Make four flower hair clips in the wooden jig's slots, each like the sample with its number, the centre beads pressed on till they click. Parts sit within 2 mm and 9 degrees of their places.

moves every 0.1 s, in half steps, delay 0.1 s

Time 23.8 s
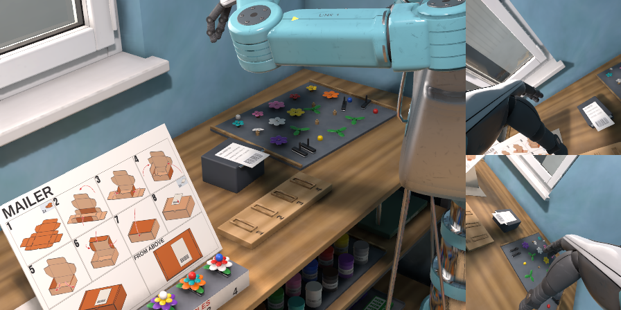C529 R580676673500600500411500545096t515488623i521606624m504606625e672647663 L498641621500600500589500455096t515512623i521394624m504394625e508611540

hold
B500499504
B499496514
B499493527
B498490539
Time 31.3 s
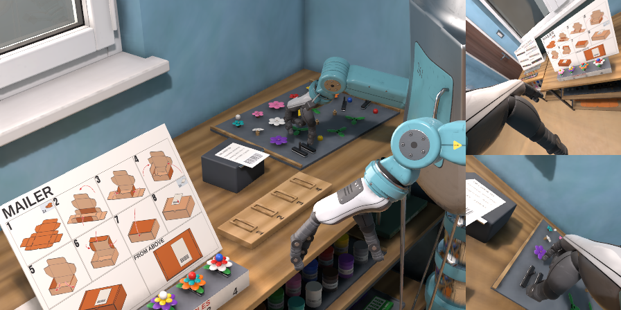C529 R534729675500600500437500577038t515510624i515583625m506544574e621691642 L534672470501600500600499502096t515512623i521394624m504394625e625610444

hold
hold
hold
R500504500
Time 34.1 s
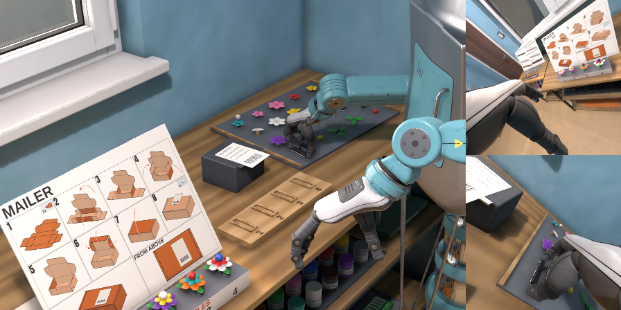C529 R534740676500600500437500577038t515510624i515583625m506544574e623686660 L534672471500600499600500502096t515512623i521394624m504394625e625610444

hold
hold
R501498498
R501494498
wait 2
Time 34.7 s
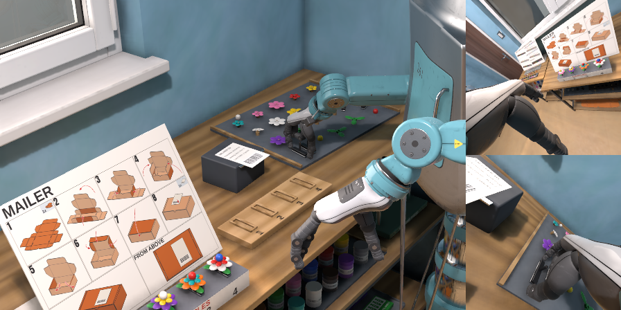C529 R534739675500600500437500577038t515510624i515583625m506544574e623686659 L534672471500600500600500502096t515512623i521394624m504394625e625610444

hold
Rt500505500i500495500
hold
Rt500505500i500495500
Rt500504500i500495500
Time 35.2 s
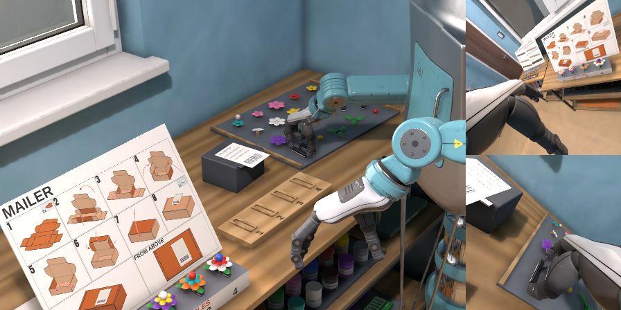C529 R534739676500600500437500577032t515514624i515578625m506544574e623686659 L534672471500600499600500502096t515512623i521394624m504394625e625610444

Rt500501500i500498500
Rt501505500i501495500m500500497
hold
Rt500507499i500494499m500500497
Ri500493499m500500497
Rm500500497
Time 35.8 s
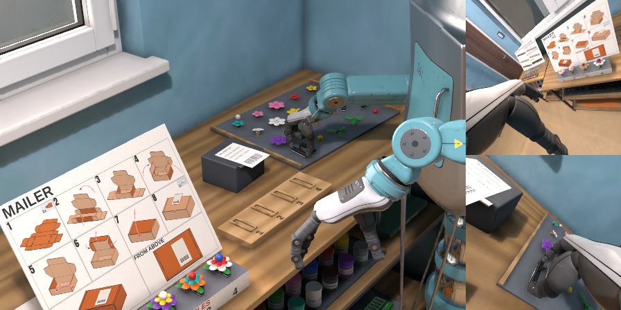C529 R534739676500600500437500577031t515515624i515578625m506544570e623686659 L534672471500600499600500502096t515512623i521394624m504394625e625610444

Rm500500497
R500498500
R500482500m500500497
R498464496
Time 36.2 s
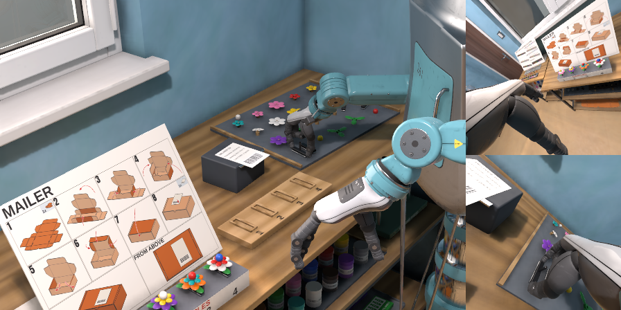C529 R534738675500600500437500577031t515515624i515578625m506544567e623686660 L534672471500600499600500502096t515512623i521394624m504394625e625610444

R492442480
R482430462500498500500
R471432438500496500500e462516489
R466444420500496500500e446516495
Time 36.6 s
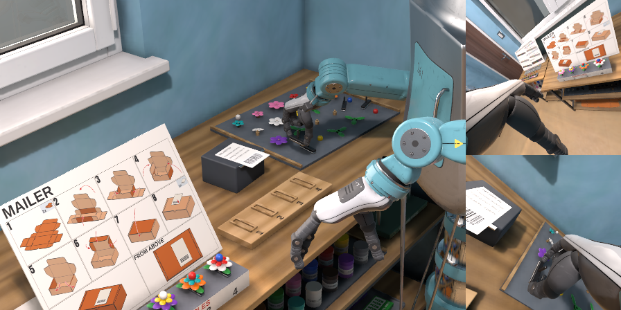C529 R531725668500600500436500576031t515515624i515578625m506544566e619688658 L534672471500600499600500502096t515512623i521394624m504394625e625610444

R461456410500494500500e436518491
R460464409500494500500e431520474
R458470405500494500500e425516472
R457474402498494499500e422510473
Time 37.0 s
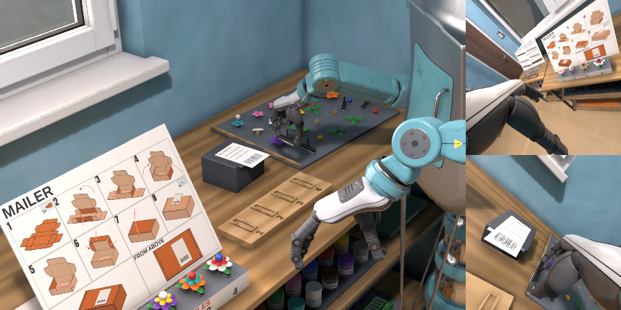C529 R522716648499600500433499574031t515515624i515578625m506544566e605692654 L534672471500600499600500502096t515512623i521394624m504394625e625610444

R457478402498494499500e424508459
R457482402e430506442
R458482400500494500500
R457480402500494500500
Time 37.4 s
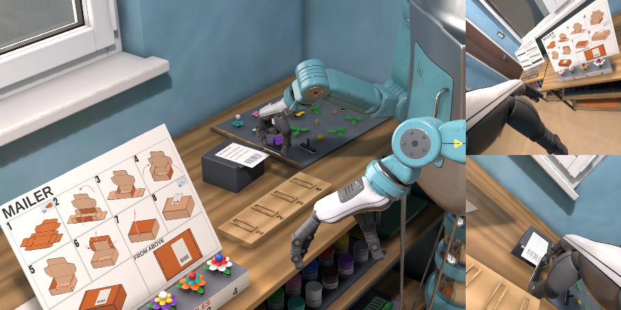C529 R513712628500600500430500571031t515515624i515578625m506544566e590693643 L534672471500600499600500502096t515512623i521394624m504394625e625610444

R459480403499494502500
R459482403497494501500e441486437
R458486400498494499500e431478456
R459498406500494500500e427474473
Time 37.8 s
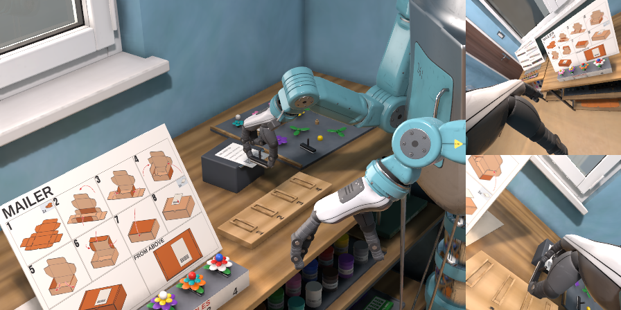C529 R504708604500600500427500568031t515515624i515578625m506544566e576690630 L534672471500600499600500502096t515512623i521394624m504394625e625610444

R468536429499494502500e458484484
R479576452499494502500e485494497
R489594473e498500511
R493592488497496501500e504504512
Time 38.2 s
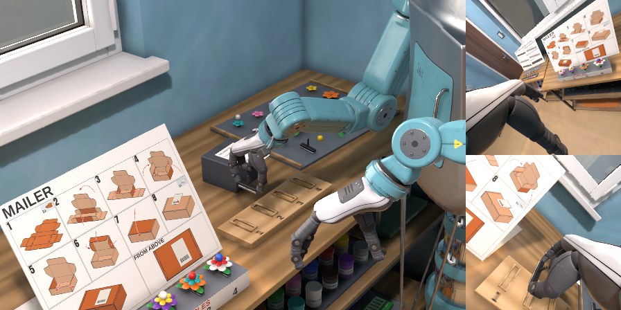C529 R499723595499600501425499566031t515515624i515578625m506544566e570687629 L534672471500600499600500502096t515512623i521394624m504394625e625610444

R499576497e510506507
R503552499
R502524501
R500508500500500500500
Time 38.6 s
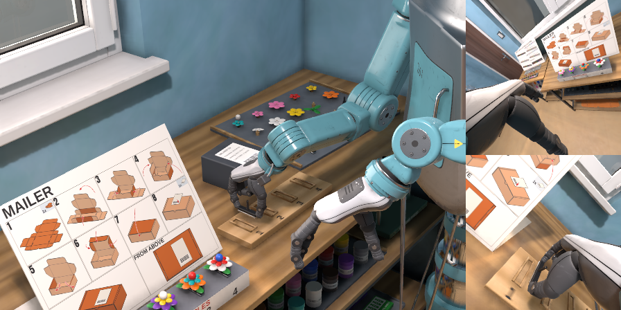C529 R499732594500600500424500565031t515515624i515578625m506544566e572688630 L534672471500600499600500502096t515512623i521394624m504394625e625610444

R499502502
hold
hold
R499500497
R497500493
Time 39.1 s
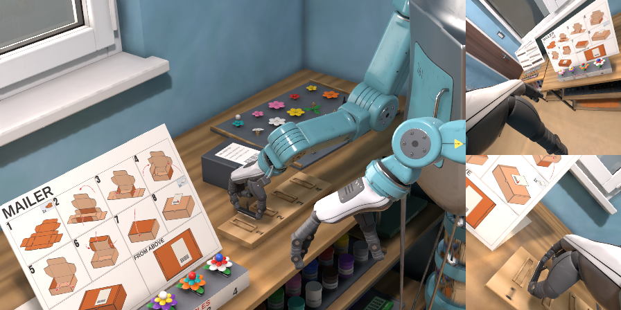C529 R499732594500600500424500565031t515515624i515578625m506544566e571688630 L534672471500600499600500502096t515512623i521394624m504394625e625610444

R494500491
R492500490
R494502491
R494502491
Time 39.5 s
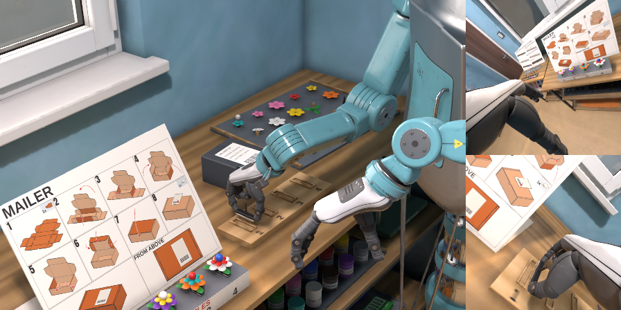C529 R498733592500600500424500565031t515515624i515578625m506544566e570687628 L534672471500600499600500502096t515512623i521394624m504394625e625610444

R494504491e487494498
R494504491e482492502
R494506494e483494503
R498508496500502500500e492496502
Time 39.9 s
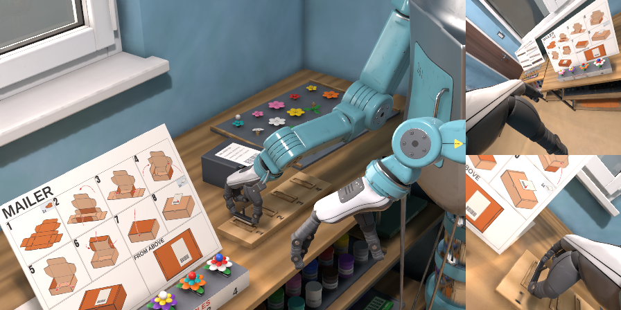C529 R497733591500600500424500565031t515515624i515578625m506544566e567686628 L534672471500600499600500502096t515512623i521394624m504394625e625610444

R498510499
R500510500
R500510500
hold
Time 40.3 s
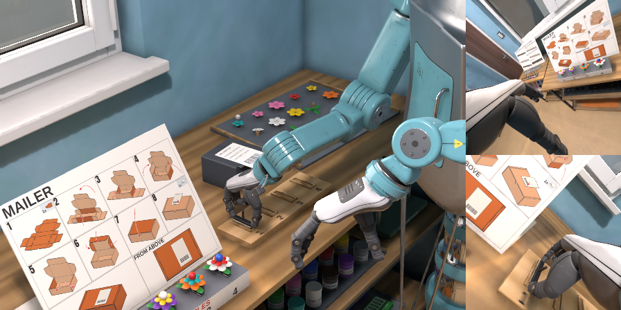C529 R497736591500600500424500566031t515515624i515578625m506544566e567686627 L534672471500600499600500502096t515512623i521394624m504394625e625610444

R500502500
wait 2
Rt500503500i500496500
Rt500501500i500499500
Rt500499500i500501500
Rt500498500i500502500
Rt500498500i500502500
Rt500497500i500503500
